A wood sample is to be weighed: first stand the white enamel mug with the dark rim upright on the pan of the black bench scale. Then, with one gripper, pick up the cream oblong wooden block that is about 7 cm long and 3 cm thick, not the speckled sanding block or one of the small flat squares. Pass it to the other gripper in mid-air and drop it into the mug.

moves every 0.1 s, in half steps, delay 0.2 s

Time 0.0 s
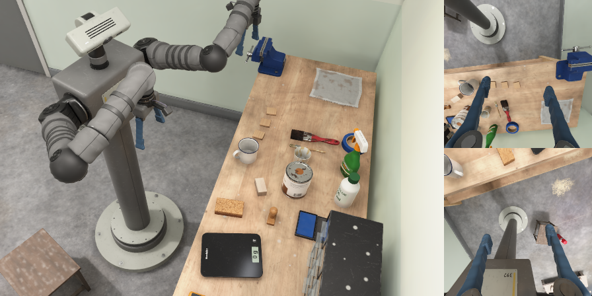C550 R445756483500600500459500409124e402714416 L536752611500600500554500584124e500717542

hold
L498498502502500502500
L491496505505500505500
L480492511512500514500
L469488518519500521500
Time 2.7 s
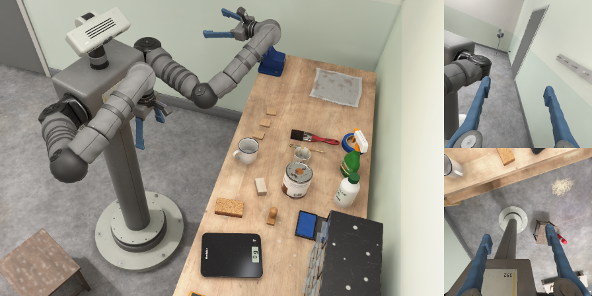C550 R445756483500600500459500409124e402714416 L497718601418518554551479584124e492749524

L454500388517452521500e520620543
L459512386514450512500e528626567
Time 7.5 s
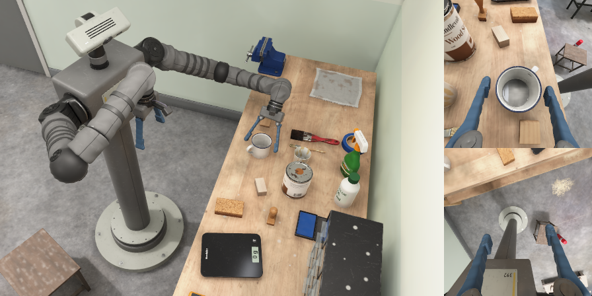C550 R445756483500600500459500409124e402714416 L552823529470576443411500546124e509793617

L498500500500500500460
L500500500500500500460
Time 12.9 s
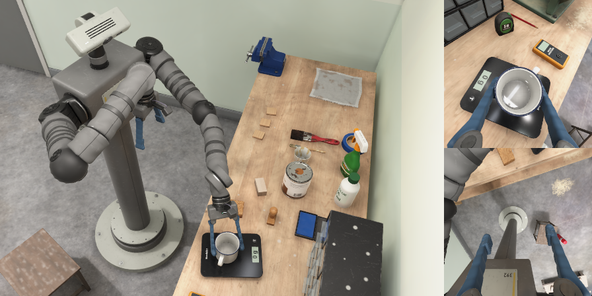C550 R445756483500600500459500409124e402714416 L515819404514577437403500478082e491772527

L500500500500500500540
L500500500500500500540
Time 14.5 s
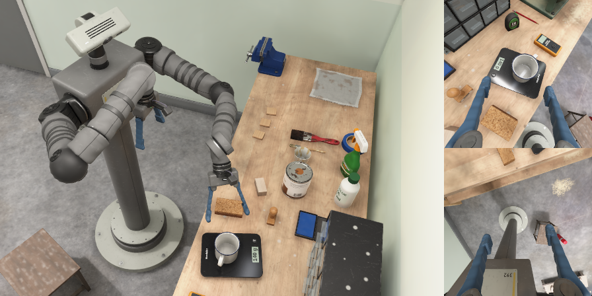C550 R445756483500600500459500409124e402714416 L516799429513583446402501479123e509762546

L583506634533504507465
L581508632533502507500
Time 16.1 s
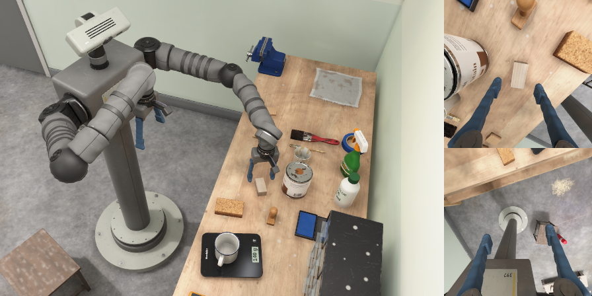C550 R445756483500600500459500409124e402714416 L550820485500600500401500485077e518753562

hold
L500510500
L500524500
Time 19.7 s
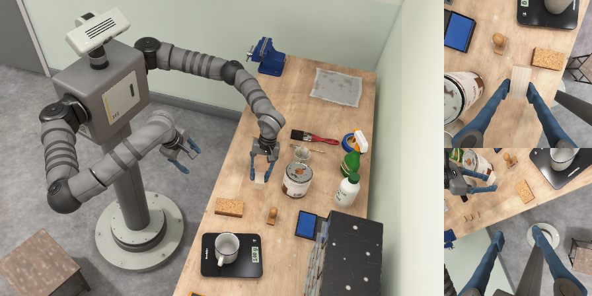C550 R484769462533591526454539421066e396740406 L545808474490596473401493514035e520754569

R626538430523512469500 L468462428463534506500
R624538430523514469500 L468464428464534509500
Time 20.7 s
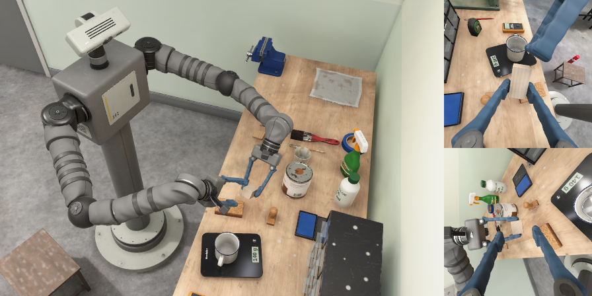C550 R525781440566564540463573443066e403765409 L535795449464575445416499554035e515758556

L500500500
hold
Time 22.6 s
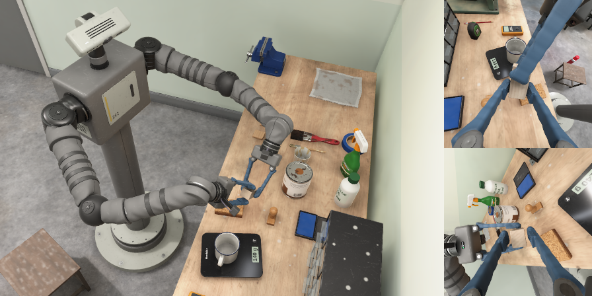C550 R533788444567563540463574444030e409768413 L535794449464574444416501554035e515758556

hold
hold
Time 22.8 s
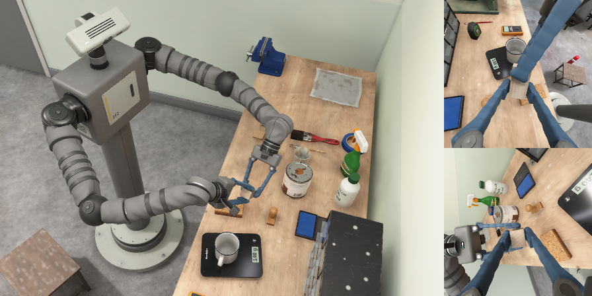C550 R533788444567563540463574444030e409768413 L535794449464574444416501554035e515758556

hold
hold
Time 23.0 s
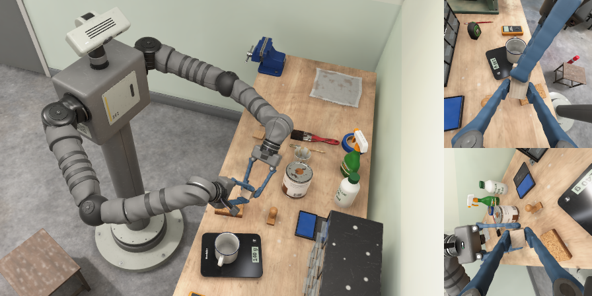C550 R533788444567563540463574444029e409768413 L535794449464574444416501554035e515758556

hold
L500500500500500500527
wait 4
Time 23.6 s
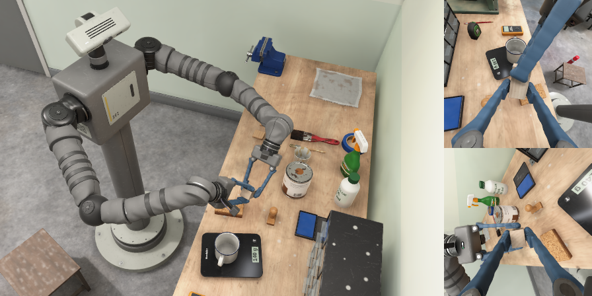C550 R533788444567563540463574444029e409768413 L535794449464574444416501554035e515758556

hold
R497494495 L503498505500500500540
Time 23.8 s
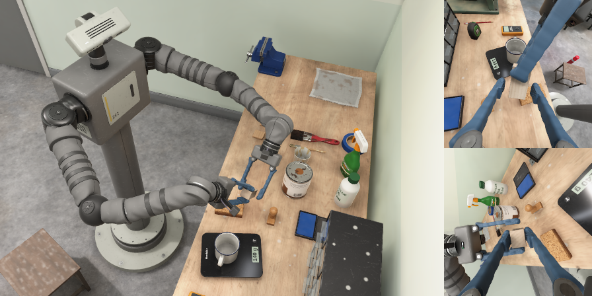C550 R533788444567563540463574444029e409768413 L535794449464574444416501554062e515758556

R492488487 L508494513500500500540
R484484473498500502500 L518484529500500500540
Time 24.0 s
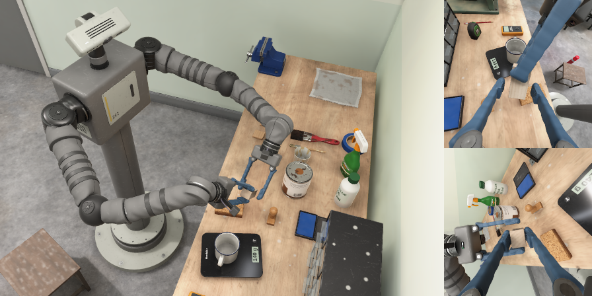C550 R533788444567563540463574444029e409768413 L535794449464574444416501554068e515758556

R476484458491500505500 L531474549500500500522
R472488445482502511500 L543464565
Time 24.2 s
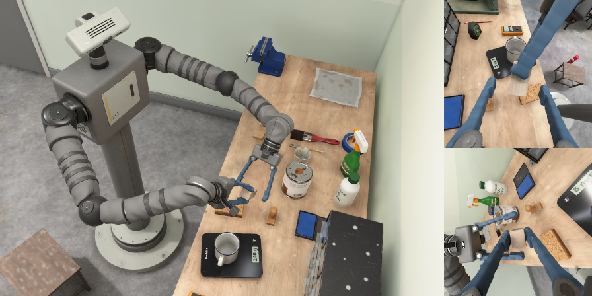C550 R532787443567563540463574444029e409768413 L535794450464574444416501554102e515758556

R469496437473504520500 L549460574
R470504433466506527500 L544462569
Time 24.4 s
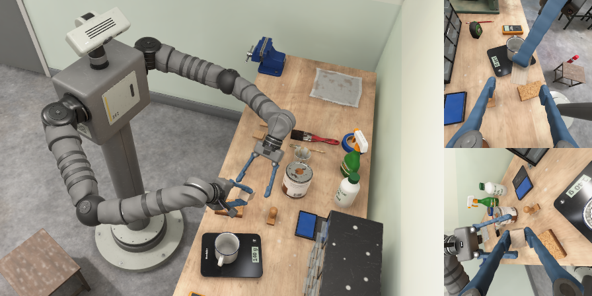C550 R530786438565566537462571441029e407765411 L539791455464574444416501554111e517757561

R470510431461506530500 L534470554
R470514431459506532500 L523482536
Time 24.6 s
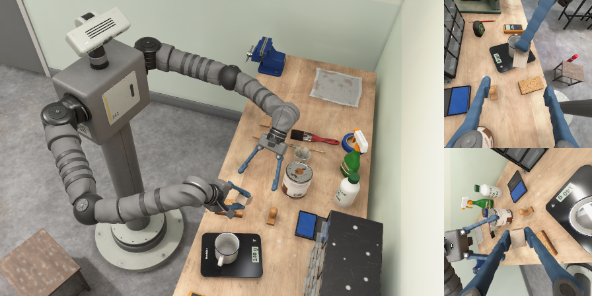C550 R528785434563571532458566437029e407763410 L542789460464574443416501554124e518756563

R470516431457506532500
R468518428457508532500e523444512
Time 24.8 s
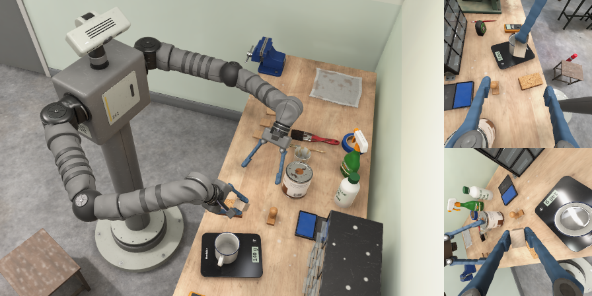C550 R526786429557579524452555432029e407757410 L544786464464574443416501554124e519754566

R468518428457508530500 L502498502
R468518428457508530500
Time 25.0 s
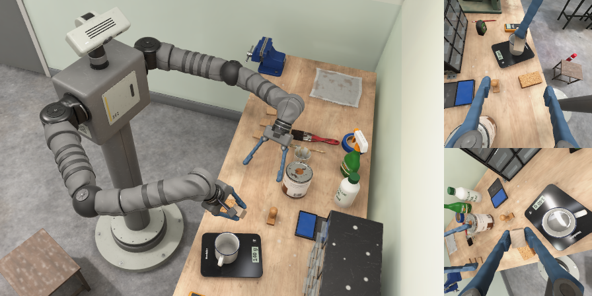C550 R524788424550585513447543427029e409752411 L545786465464574444416501554124e519753567

R470518431457506530500
R473516435461506529500
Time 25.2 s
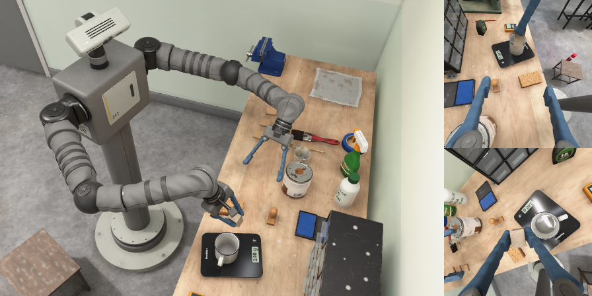C550 R521789418543590502442530424029e410748412 L545786465464574444416501554124e519753567

R476514444468504523500
R482510459477504517500
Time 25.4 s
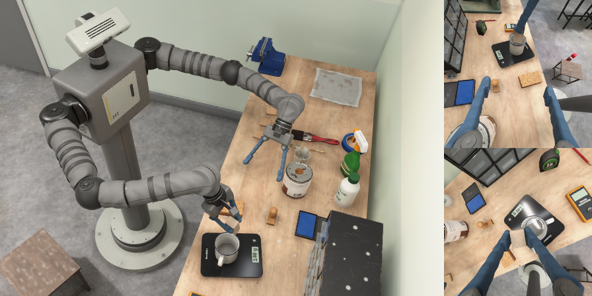C550 R519791412536593491439516422029e412744413 L546785466464574444416501554124e519753567

hold
hold
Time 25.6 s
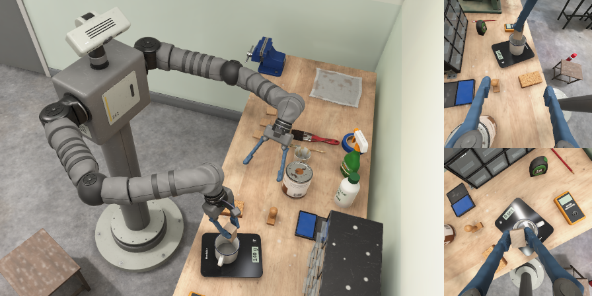C550 R517792408530594482438505422029e414741414 L546785466464574444416501554124e519753567

hold
R500500500500500502500
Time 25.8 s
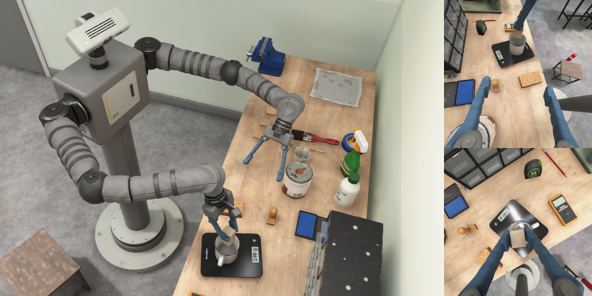C550 R516792406527594479437501422029e415740415 L545785465464574444416501554124e519753567

hold
hold
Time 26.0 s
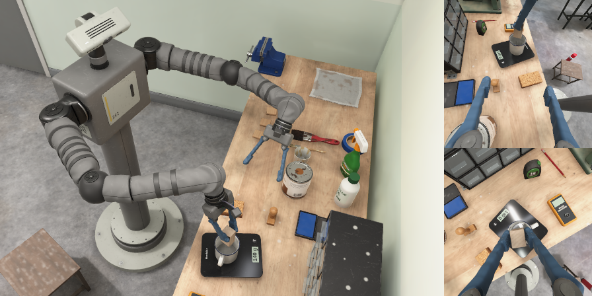C550 R516792406527594478437500422029e415739415 L545785466464574444416501554124e519753567

hold
R500512500
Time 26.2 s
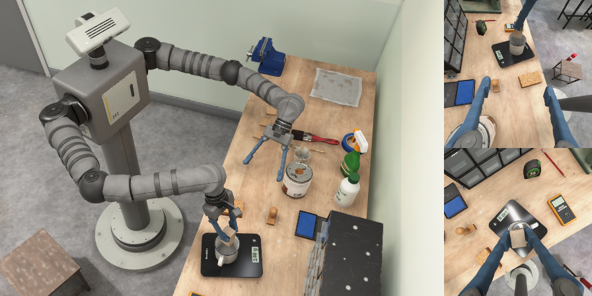C550 R516792406526594478437500422029e416739416 L545785466464574444416501554124e519753567

R500528500
R500556500
R500574500
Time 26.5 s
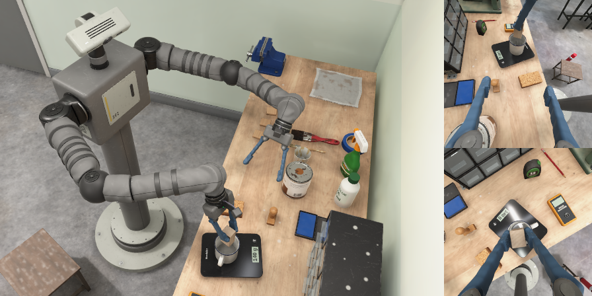C550 R516793406526594478437500422029e416739416 L545785465464574444416501554124e519753567

R500574502
R500560502
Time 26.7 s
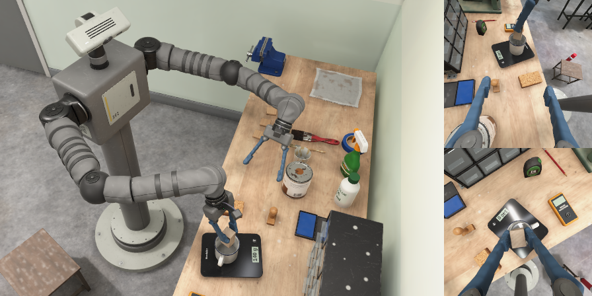C550 R516796406526594478437500422029e416741415 L545785466464574444416501554124e519753567

R500538502
R500524502500500500510
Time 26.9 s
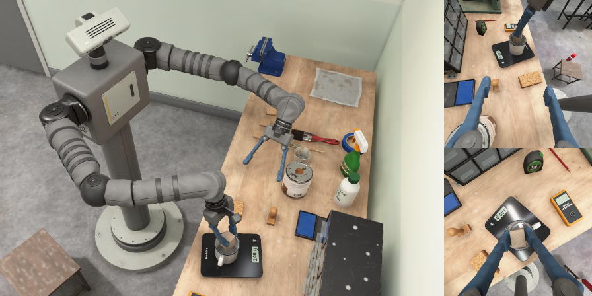C550 R516802406526594478437500422029e416744415 L545785465464574444416501554124e519753567

hold
hold
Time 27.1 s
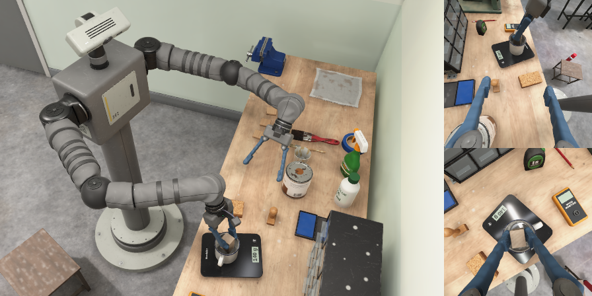C550 R516806406526594478437500422029e415746415 L545785466464574444416501554124e519753567

hold
R500500500
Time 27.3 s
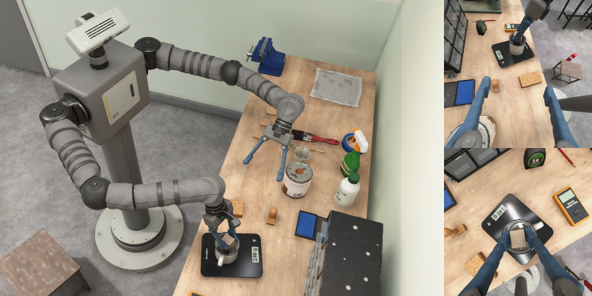C550 R516808406526594478437500422031e415747415 L545785466464574444416501554124e519753567

R500490502
R497476504
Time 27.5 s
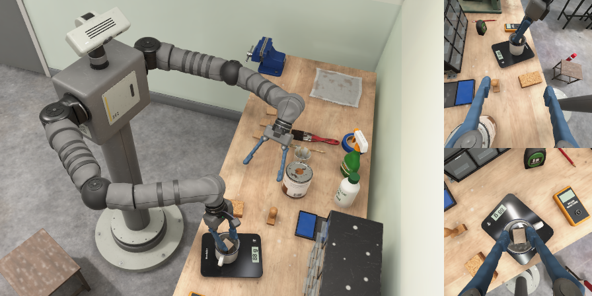C550 R516808406526594478437500422039e415747415 L545785466464574444416501554124e519753567

R493446507
R487422508
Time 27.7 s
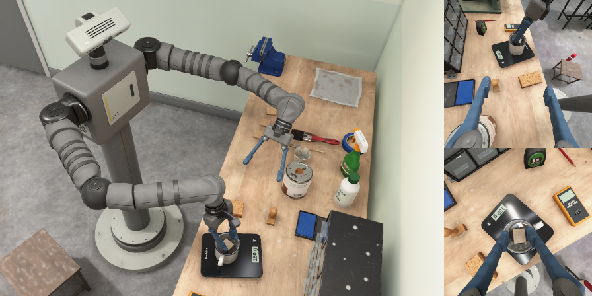C550 R516808406526594478437500422039e415747415 L545785466464574444416501554124e519753567

R484402512e486452496
R484400512500500500540
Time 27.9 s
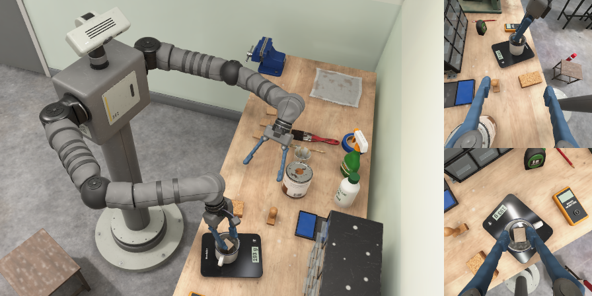C550 R516805407526594478437500422039e415745415 L545785466464574444416501554124e519753567

R486416510500500500540
R491438507500500500540
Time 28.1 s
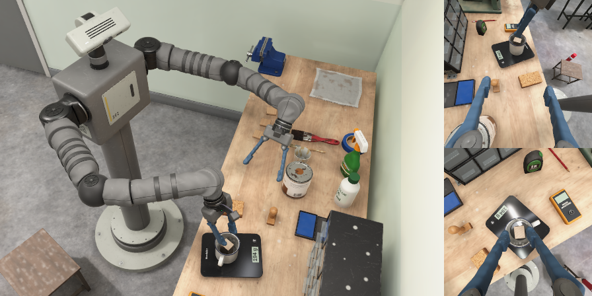C550 R514797408526594478437500422039e414741414 L545785466464574444416501554124e519753567

R493466505500500500540
R497484504500500500540
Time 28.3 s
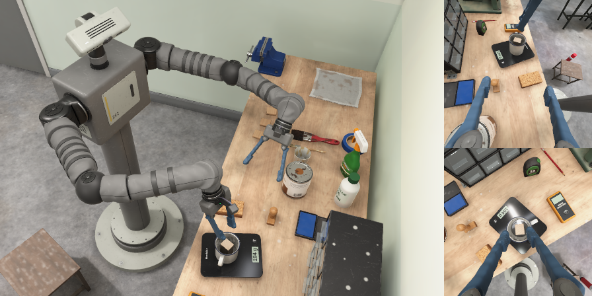C550 R513790408527594478437500422039e413738414 L545785466464574444416501554124e519753567

R498494502500500500540
R500498500500500500540
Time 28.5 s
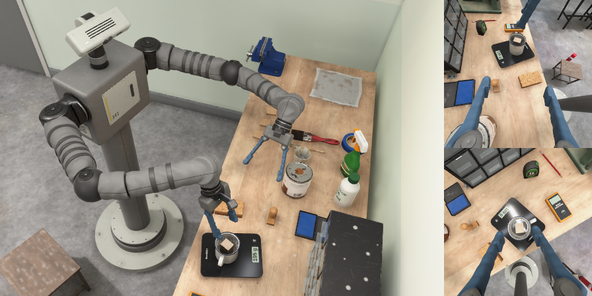C550 R513786409527594478437500422078e413736414 L545785466464574444416501554124e519753567

R500500500500500500540
R500500500500500500540
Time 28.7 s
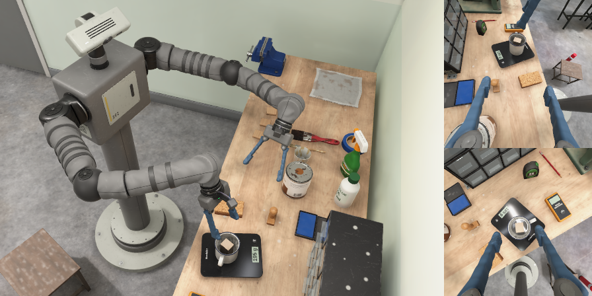C550 R512785409527594478437500422079e413735414 L545785465464574444416501554124e519753567

R500500500500500500531
hold
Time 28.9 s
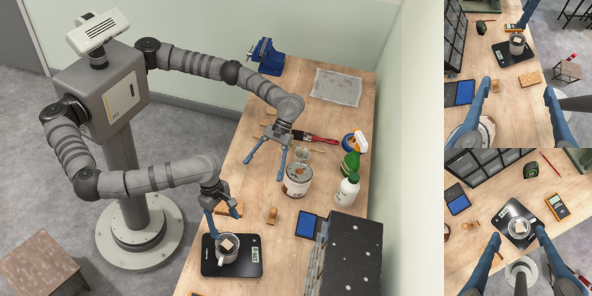C550 R512785409527594478437500422093e413735414 L545785465464574444416501554124e519753567

hold
hold
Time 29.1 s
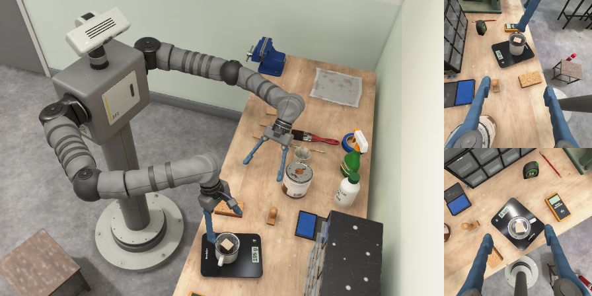C550 R512785409527594478437500422119e413735414 L545785466464574444416501554124e519753567

hold
hold
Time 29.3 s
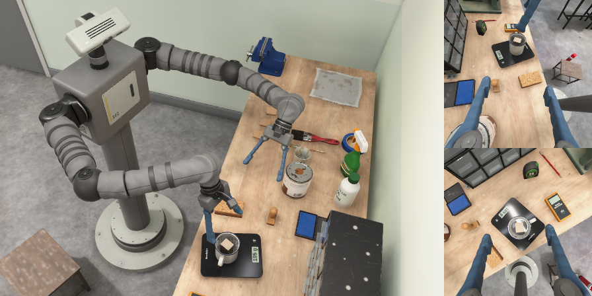C550 R512785409527594478437500422124e413735414 L545785466464574444416501554124e519753567

hold
hold
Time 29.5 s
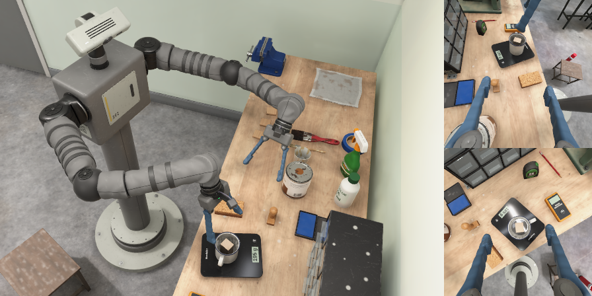C550 R512785409527594478437500422124e413735414 L545785466464574444416501554124e519753567

hold
hold
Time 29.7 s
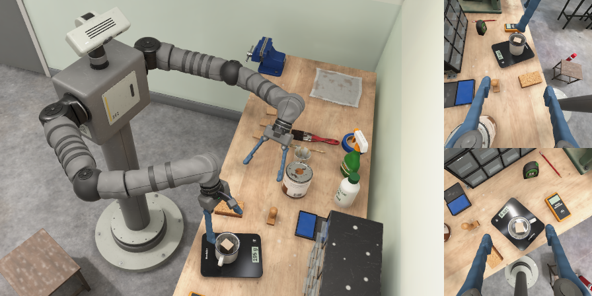C550 R512785409527594478437500422124e413735414 L545785466464574444416501554124e519753567

hold
hold
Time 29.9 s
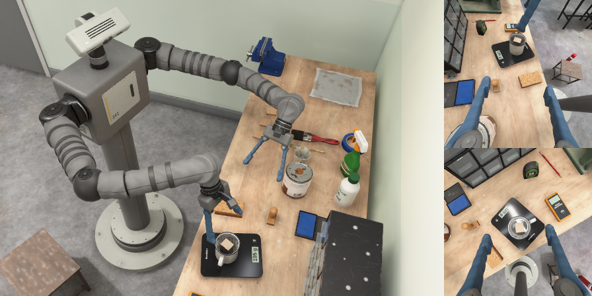C550 R512785409527594478437500422124e413735414 L545785466464574444416501554124e519753567

hold
hold
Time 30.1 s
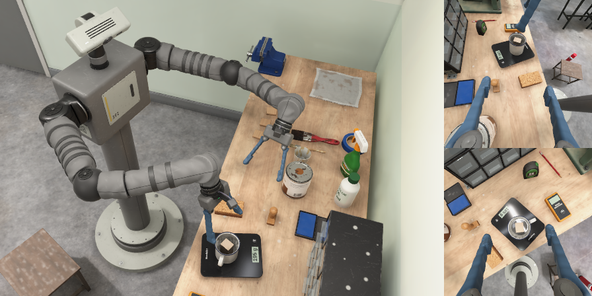C550 R512785409527594478437500422124e413735414 L545785466464574444416501554124e519753567

done
